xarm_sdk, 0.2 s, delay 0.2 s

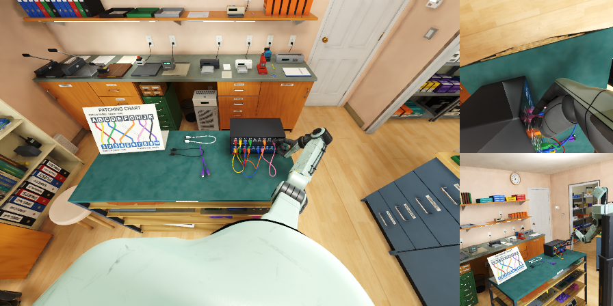R 761 104 995, 27 92 -26, -31 -18 -94, 0, tips 16 50 146, 21 74 150, 8 54 76, -14 52 67. Base. Head 30 52. Camera 93 36 1677, 53 31 -79, 50 -87 0
arm.set_servo_cartesian([760.6, 104.1, 995.3, -105.7, 13.6, -20.3])
arm.set_gripper_position(0)
arm.move_thumb(16.1, 50.2, 146.5)
arm.move_index(20.9, 73.6, 150.2)
arm.move_middle(8.4, 53.7, 75.8)
arm.move_ring(-14.2, 52.0, 67.4)
base.move(0.0, 0.0, 0.0)
head.move(30.0, 52.0)

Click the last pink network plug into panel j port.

arm.set_servo_cartesian([765.3, 107.2, 994.3, -105.5, 15.3, -15.4])
arm.move_thumb(26.2, 75.9, 135.1)
arm.move_index(27.2, 39.9, 135.8)
arm.move_middle(8.3, 53.8, 75.8)
arm.move_ring(-14.3, 52.1, 67.4)
base.move(-0.1, 0.0, 0.0)
head.move(29.9, 52.0)
